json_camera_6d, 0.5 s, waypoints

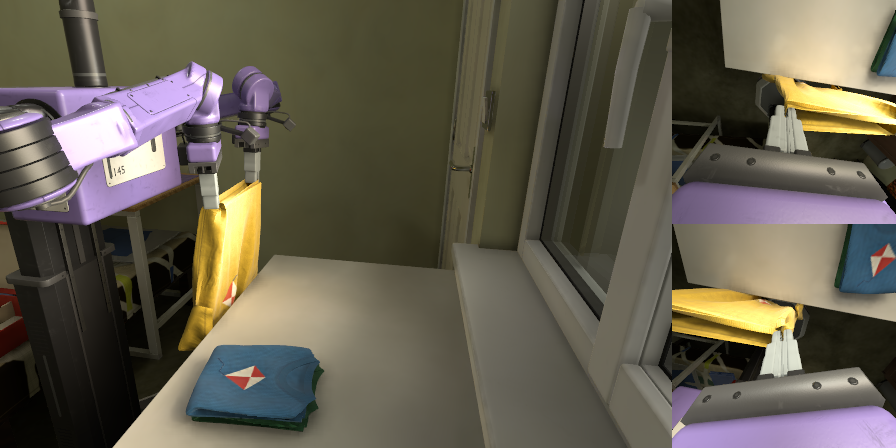R -244 -44 807, -2 90 43, 15 43 -89, 3. L -203 -112 1001, -6 97 24, -19 22 -96, 3. Base. Camera 1258, 1 -94 -33
{"right": {"position": [-0.244, -0.044, 0.807], "rotation": [0.988, -0.048, 0.144, 0.150, 0.430, -0.890], "gripper": 0.003}, "left": {"position": [-0.203, -0.112, 1.001], "rotation": [0.979, 0.103, -0.173, -0.192, 0.222, -0.956], "gripper": 0.003}, "base": [0.000, 0.000, 0.000]}

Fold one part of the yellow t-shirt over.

{"right": {"position": [-0.166, 0.010, 0.812], "rotation": [0.984, -0.134, 0.115, 0.160, 0.395, -0.905], "gripper": 0.000}, "left": {"position": [-0.126, -0.059, 1.007], "rotation": [0.979, 0.003, -0.204, -0.199, 0.220, -0.955], "gripper": 0.006}, "base": [0.000, 0.000, 0.000]}
